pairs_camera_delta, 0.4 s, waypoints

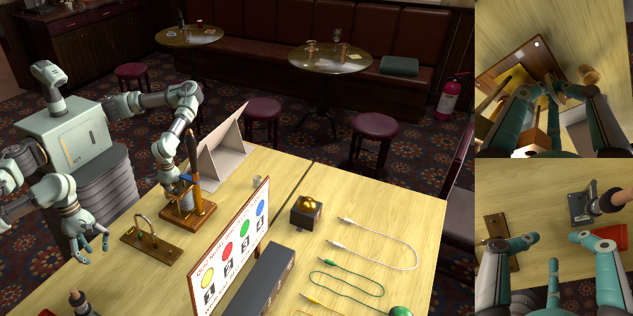R -447 293 1106, 28 88 38, -92 36 -16, 53, tips 0 -34 146, 30 17 147, -30 17 146. L -275 151 1503, 2 78 63, -86 -31 41, 3, tips 0 12 146, 4 -5 145, -7 -5 144. Base. Camera 1085, -3 -81 -59

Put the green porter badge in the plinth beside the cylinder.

R: position x=+0 y=+0 z=+0 rotation rx=-0.1 ry=+0.0 rz=+0.0 grip=+1 thumb thumb_x=+0 thumb_y=+0 thumb_z=+0 index index_x=+0 index_y=+0 index_z=+0 middle middle_x=+0 middle_y=+0 middle_z=+0 | L: position x=+0 y=+0 z=+0 grip=+7 thumb thumb_x=+0 thumb_y=+4 thumb_z=+0 index index_x=+4 index_y=-2 index_z=+0 middle middle_x=-4 middle_y=-3 middle_z=+0 | base forward=+0 left=+0 turn_left=+0.0
